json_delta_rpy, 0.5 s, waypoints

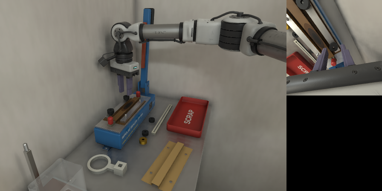R 884 -35 120, 0 0 -100, 100 7 0, 34. Base. Camera 345 405 428, 64 -64 -43, -71 -71 0

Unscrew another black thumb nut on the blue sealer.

{"arm": {"position": {"x": -2.7, "y": -3.6, "z": -24.0}, "rotation": {"roll": 0.2, "pitch": -0.2, "yaw": 1.7}}}
